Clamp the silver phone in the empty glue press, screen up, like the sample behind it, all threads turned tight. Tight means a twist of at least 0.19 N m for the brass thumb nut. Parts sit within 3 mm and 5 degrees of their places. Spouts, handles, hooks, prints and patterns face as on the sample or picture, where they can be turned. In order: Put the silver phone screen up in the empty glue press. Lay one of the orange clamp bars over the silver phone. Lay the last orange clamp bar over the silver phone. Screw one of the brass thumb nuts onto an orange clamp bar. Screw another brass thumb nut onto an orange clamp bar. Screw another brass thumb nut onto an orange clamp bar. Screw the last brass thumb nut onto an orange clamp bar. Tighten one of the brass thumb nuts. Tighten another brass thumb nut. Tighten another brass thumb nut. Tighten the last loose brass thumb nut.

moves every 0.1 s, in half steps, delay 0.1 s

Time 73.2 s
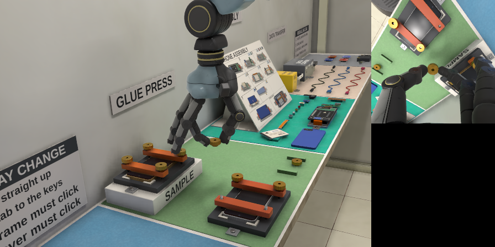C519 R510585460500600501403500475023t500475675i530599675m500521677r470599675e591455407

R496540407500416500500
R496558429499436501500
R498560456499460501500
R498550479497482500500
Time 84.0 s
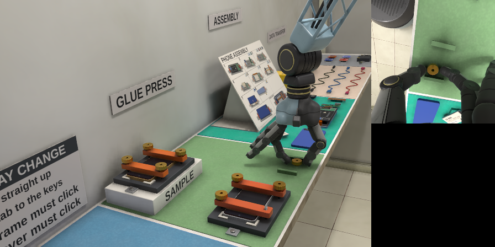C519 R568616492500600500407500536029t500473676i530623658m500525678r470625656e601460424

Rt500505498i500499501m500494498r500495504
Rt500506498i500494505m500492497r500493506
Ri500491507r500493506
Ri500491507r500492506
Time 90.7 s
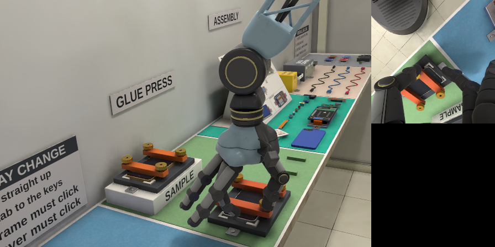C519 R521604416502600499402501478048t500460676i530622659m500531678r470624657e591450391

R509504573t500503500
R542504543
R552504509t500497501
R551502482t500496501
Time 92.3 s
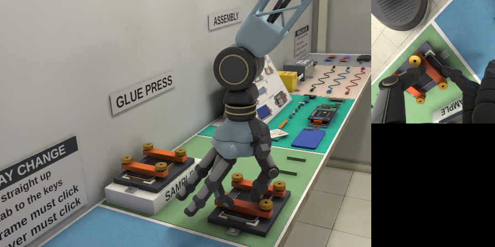C519 R522605427500600500403500476035t500472675i530622659m500531678r470625657e592450395

R539502468t500493502
R521504476
Rt500497501
hold
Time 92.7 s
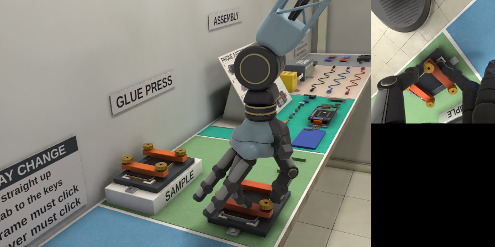C519 R530605424500600500403500476042t500466676i530622659m500531678r470625657e597448392

hold
R494500477t500501500
R485500458
R468500458t500503499
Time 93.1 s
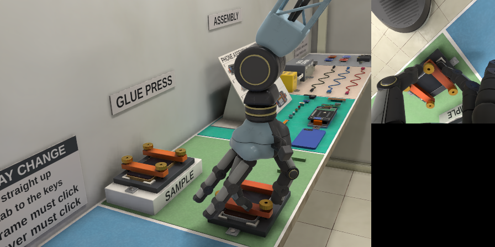C519 R530606423500600500403500476044t500464677i530622659m500531678r470625657e597448391

R454500478t500504499
R449502509t500505499
R455502535t500505499
R477502555t500504499
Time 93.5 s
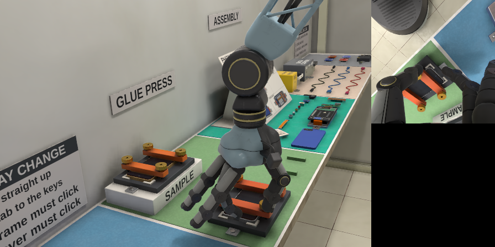C519 R522605416501600500403501477042t500466676i530622659m500531678r470625657e592449391

R501502557
R509500534t500499500
hold
Rt500497500
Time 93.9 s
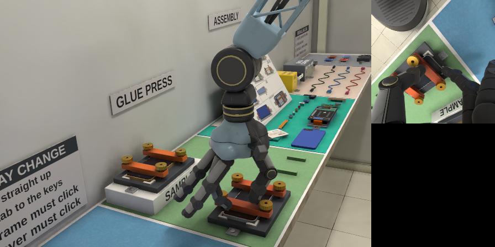C519 R520606426500600500403500476037t500470675i530622659m500531678r470625657e591451396

Rt500498500
R497498503t500501500i500503497m500499500
R490490513500494500500t500499501
R482484521500484500500t500502500i500501499m500495499r500499501
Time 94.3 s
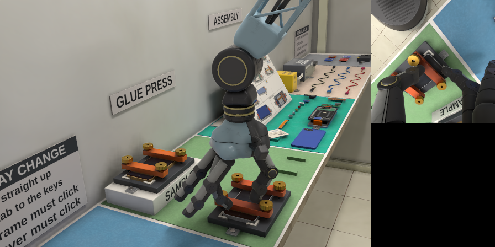C519 R520606426500600500403500476039t500469675i530622659m500531678r470625657e591451396

R479488524497456500500t500505499i500497502m500491498r500494505
R480496523497428500500t500502500i500503497m500498500r500500499
R483500520497410500500t500501500m500500501r500501499
R486500517496408501500t500499501i500505496m500503502r500504497
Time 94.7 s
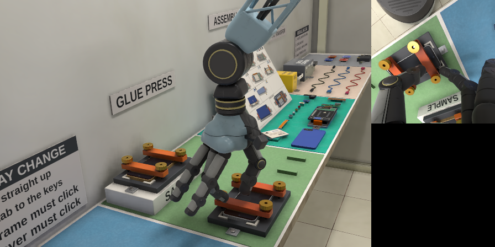C519 R516603431500600499414500449030t500471675i530617663m500524677r470621660e590453400

R487500516496408501500i500505496
R490500516496408501500i500505496
R489500511494406503500
R489502511494406503500r500501499
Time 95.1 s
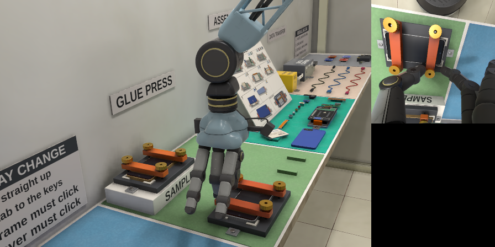C519 R513603434502600497463498407034t500470676i530623659m500527679r470624658e591455409

R489504514496410504500
R489506511496418504500e505518538
R492508509496432504500
R494510506497452503500
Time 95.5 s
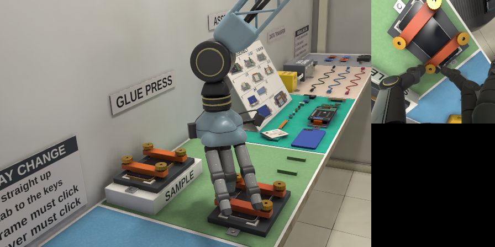C519 R511604437503600495532494405034t500470676i530624657m500527679r470623658e593460420

R499510504499472501500
hold
hold
hold
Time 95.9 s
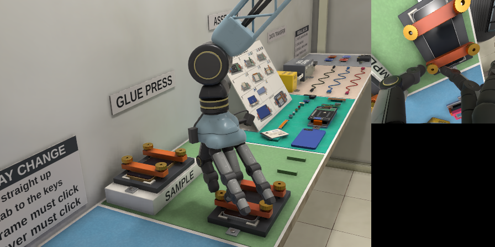C519 R510606438503600494548494413034t500470676i530624657m500527679r470623658e593461422

Rt500503500m500496500
Rt500507500m500492500
Rt500510500m500489500
Rt500511500m500494499
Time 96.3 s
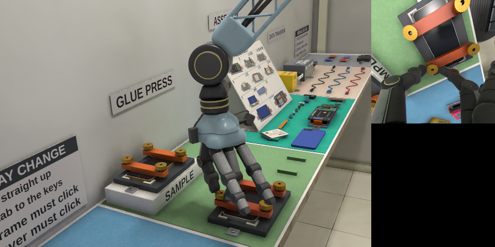C519 R511606438503600494548494412025t500474676i530624657m500522679r470623658e593461422

R500500500t500504499m500494498
Rt500513494i500497503m500477490r500498501
Rt500523489i500493506m500463481r500495504
Rt500528486i500493506m500458476r500492506
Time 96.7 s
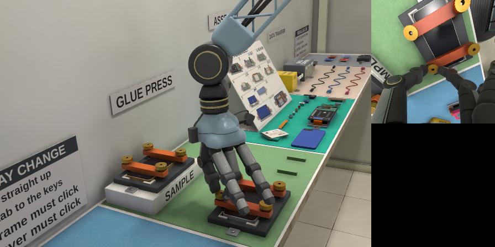C519 R510606438503600494548494412020t500477676i530623659m500520678r470620661e593461422

R500500500500518500500t500527487i500492506m500461479r500494505
R500502500499558499500t500518492i500492506m500468483r500496503
R500500500499592499500i500492506m500467482
R500500500501604499500t500517493i500492505m500466481r500499500
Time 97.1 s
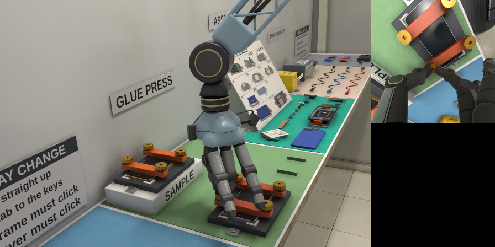C519 R511605437501600493524493403005t500485672i530613666m500514676r470610669e593460420

R499500501501604499500
R499500501499604499500t500518491i500495503m500465479
R499502501499604499500t500519491i500493504r500503498
R499502501501600499500
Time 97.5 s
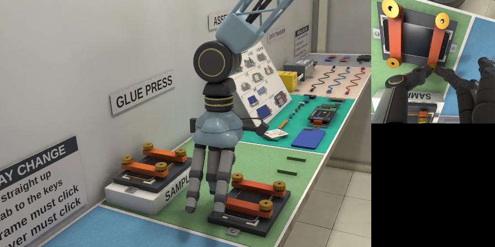C519 R510605437497600494452493412005t500485673i530606671m500513677r470604673e591457412

R499502501501598499500
R500502503500596500500i500497501
R500502503500596500500
R500502503500594500500i500497501r500503498
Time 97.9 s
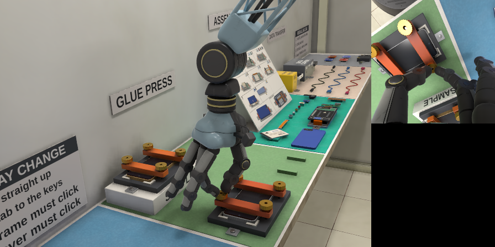C519 R510605437494600497407493463005t500485673i530599675m500513677r470605672e588455405

R500502503501592499500i500496502
R500502503501590499500
R500502503501590499500
R500502503500590500500
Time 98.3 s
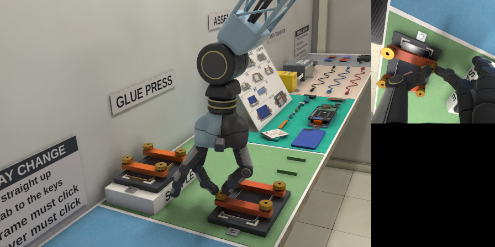C519 R510605438494600502404494527005t500485673i530595676m500513677r470605672e585454397

R501502504500590500500
R501502504501588499500
R501502504501588499500
R501502504503586500500
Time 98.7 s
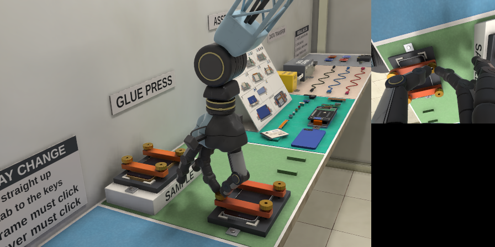C519 R510605438496600504439494579005t500485673i530595677m500513677r470605672e581454391

R501502501503580500500
R501502501503574500500e486502486
R500502503501572499500e490502496
R500502503501574499500e492504500
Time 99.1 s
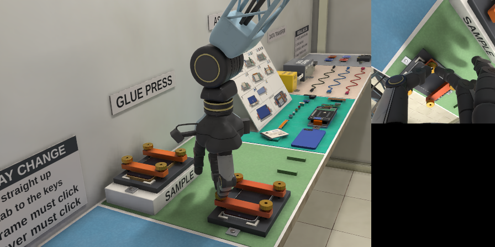C519 R510605438499600506490494599005t500484673i530595677m500513677r470605672e577454387

R500502503501574499500
R500502503503558500500e494502500
R500502503503530500500
R500502503501510501500
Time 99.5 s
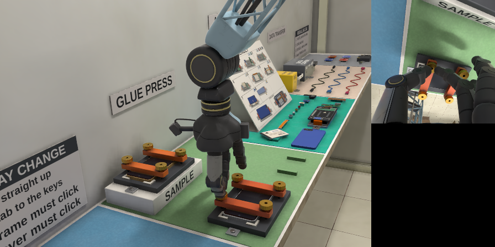C519 R511605438502600506533494594005t500484673i530595677m500512677r470605672e576455387

hold
hold
Rt500517492i500503498m500470482r500505496
R499500501t500505497i500514492m500486492r500510493
Rt500492502i500522487m500507500r500517487
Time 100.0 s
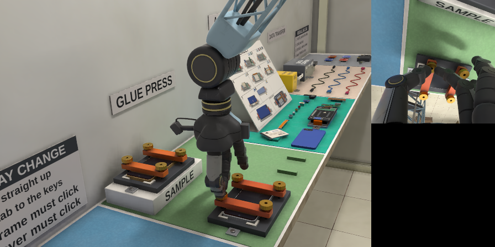C519 R511605438502600506534494594005t500484673i530596676m500512677r470605672e576455387

Rt500487503i500521487m500515502r500515488
Rt500486503i500516489m500518503r500510492
R499500499t500485503i500510492m500511502r500506495
R500496500t500488502m500503500r500504497
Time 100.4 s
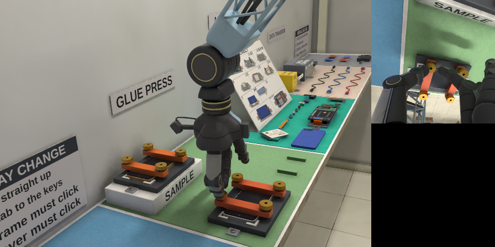C519 R511604438502600506535494594024t500476675i530619662m500524678r470617664e576455387

R500488500500496500500t500496501r500505496
R506486497499482499500t500502500r500505496
R513490493499464499500t500504499r500504496
R521492487496440499500
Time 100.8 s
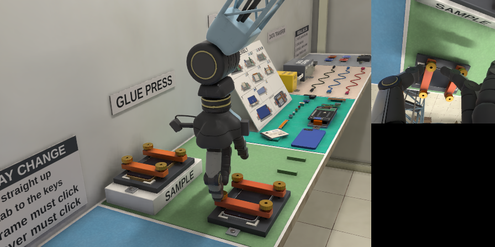C519 R511603438502600506530494595036t500468677i530624657m500527678r470622660e577454387

R528494483496422499500
R531496480496414499500
R528498480496412501500
R529498481496412501500
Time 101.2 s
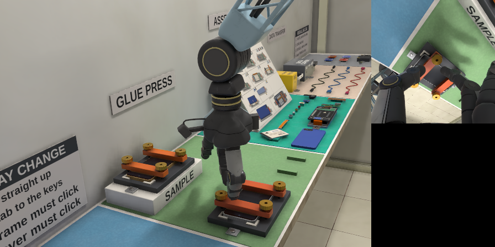C519 R516602435500600504481496598033t500470676i530625657m500527678r470624657e584451388

R531500483496412501500
R529498481497414500500
R529500481499416501500
R528500483497416503500
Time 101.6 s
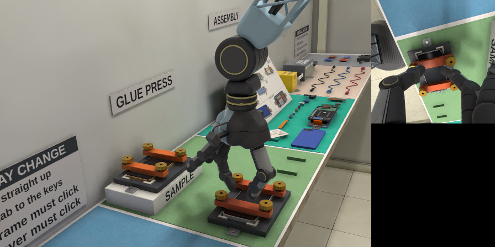C519 R522601430498600502422497563033t500470676i530625657m500527678r470624657e594449390

R529502481499418504500
R528504483500418503500
R527508481500420503500
R524510484500426503500
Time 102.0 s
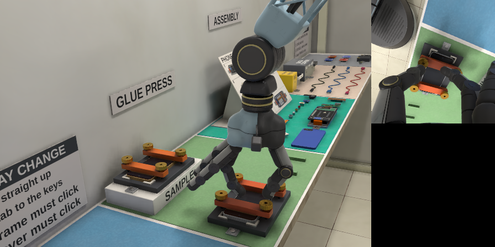C519 R527602427495600500401495516033t500470676i530625657m500527678r470624657e598447391

R521514487500440503500
R515518490500458503500
R508516494499476501500
R503510500500490500500
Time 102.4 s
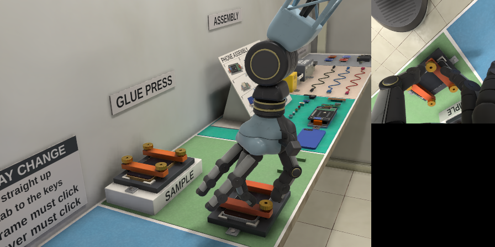C519 R532605424494600498404494472033t500470676i530625657m500527678r470624657e601447392

hold
hold
hold
Rt500503500m500497500
Rt500507500m500493500
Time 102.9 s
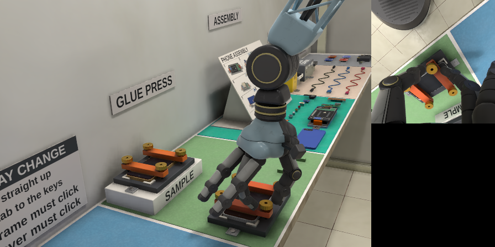C519 R532606424494600498405494468033t500470676i530625657m500527678r470624657e601447393

Rt500510500m500490500
Rt500501500m500489500
Rt500505498i500499501m500493497r500498502
Rt500516493i500496503m500479489r500494505
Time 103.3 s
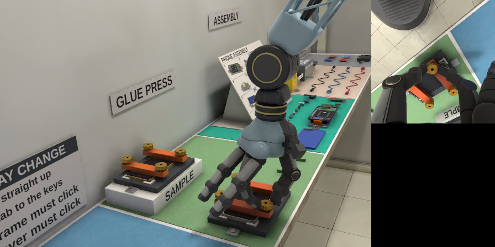C519 R532606424494600498405494468022t500474677i530625657m500520679r470624657e601447393

Rt500527488i500492507m500466480r500493506
Rt500528487i500492506m500465480r500492506
R500500500500518500500t500524490i500492506m500471486r500492506
R500500500500550500500t500514495i500492506m500473487r500492506
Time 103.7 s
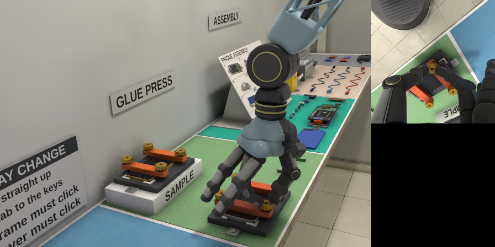C519 R532605424494600498405494468007t500484672i530618663m500514675r470618663e601447393

R500498500500576500500t500514495i500492505m500472486r500492505
R500498500500584500500t500515494i500492505m500472485r500492505
R501500501500584500500t500516493i500494504m500471483r500492505
R501500501500584500500i500493504m500470482r500492505
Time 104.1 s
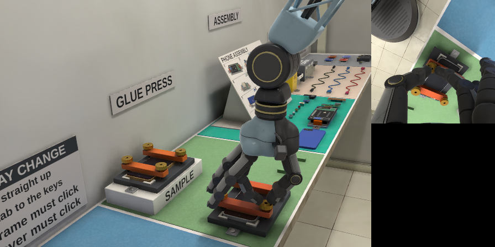C519 R532605424494600501401494512005t500484673i530607670m500513676r470608669e600447389

R500500500500584500500t500517492r500492504
R500500500500582500500t500518492m500468481
R501500499500582500500i500496502r500496502
R501500499501584501500t500518491i500496502r500497501
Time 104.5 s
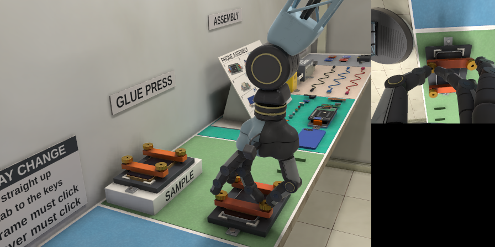C519 R532605425495600504424494565005t500484673i530601674m500513676r470598675e598447386

R500500500503584500500
R500500500501584499500
R500500500500584500500i500498501
R500500500501586501500
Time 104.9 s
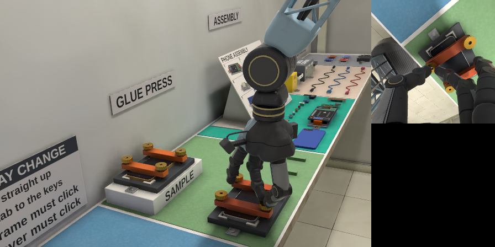C519 R532605425499600506473494596005t500484673i530598675m500513676r470595676e595447383

R500500500503588500500
R500500500501590499500
R500500500500586500500e489504497
R500500500500582500500
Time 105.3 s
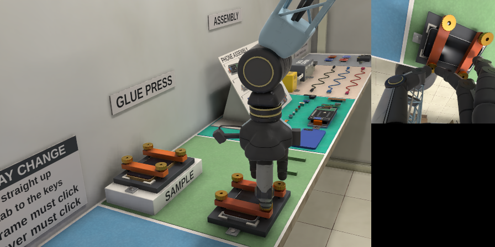C519 R533605424502600506534494594005t500484673i530596676m500513676r470595676e592447380

R500500500501578499500e492502503
R499500501501554499500
hold
R499500501501506501500
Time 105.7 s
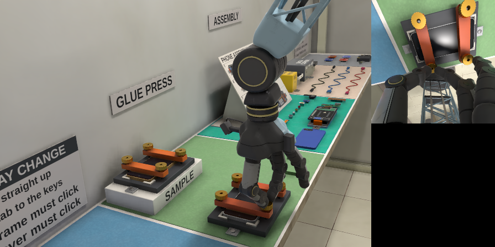C519 R533605424505600504575494566005t500484673i530596676m500513676r470595676e590448380

hold
hold
R499498501i500499500
Rt500513494i500504497m500475486r500505498
Rt500500499i500516491m500494496r500518490
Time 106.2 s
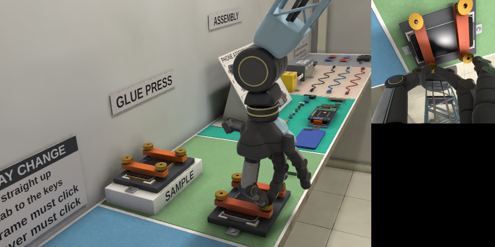C519 R533605424505600504576494564005t500484673i530596676m500513676r470595676e591448380

Rt500489503i500522487m500511501r500527483
Rt500486503i500522485m500515502r500520487
R500496500t500484504i500514489m500516503r500513490
R500494500t500487503i500508493m500507502e510498507
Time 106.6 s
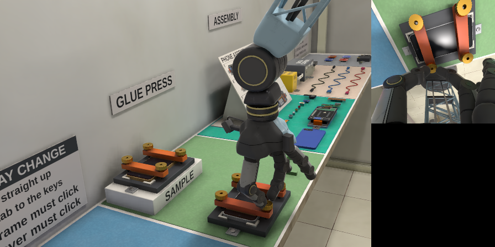C519 R533605424505600504577494564018t500479674i530617664m500520677r470619662e591448380

R501488501499496499500t500496501m500502500e514496508
R500488506499482499500t500501500e511498508
R496490510497462500500
R495494514496442499500
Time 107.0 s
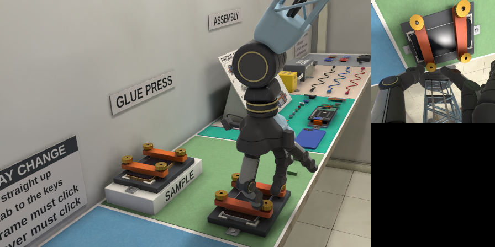C519 R533603425505600504574494567035t500469676i530624657m500527678r470624657e593447381

R495496520493426499500
R495498520493416499500
R493498521493414499500
R493498521496414499500
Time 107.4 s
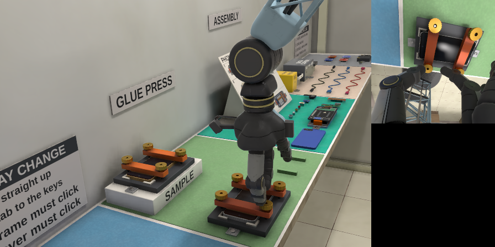C519 R532602428505600503533496594034t500470676i530624657m500527678r470624657e594448385

R493500521494416500500
R495500520493416499500
R493498521493416499500
R492498523494414500500
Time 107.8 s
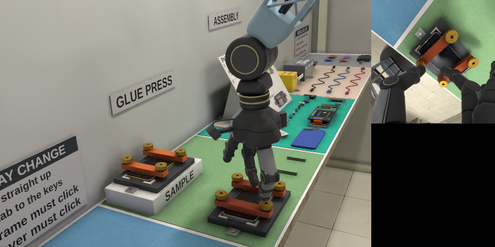C519 R530602432504600501474500596034t500470676i530624657m500527678r470624657e594449390

R495500523494414500500
R495500523493412502500
R493500521493412502500
R493500521494412503500
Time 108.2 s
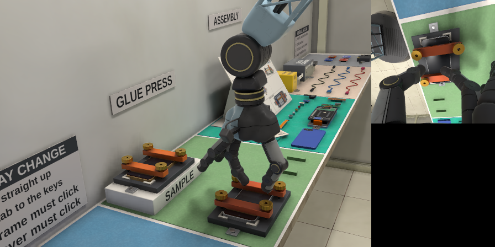C519 R529601437505600500423504563034t500470676i530624657m500527678r470624657e594450396

R493500521494412503500
R492500523494410503500
R492500523494410503500
R495500523494412503500
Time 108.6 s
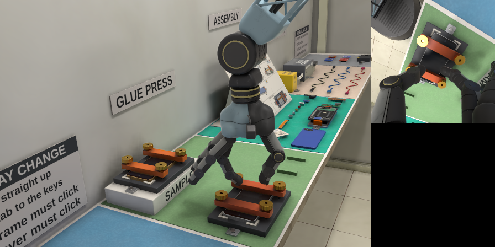C519 R527601441504600499400504505034t500470676i530624657m500527678r470624657e596452402

R495500523494412503500
R495502523494410503500
R492502523496408504500
R492502523496408504500
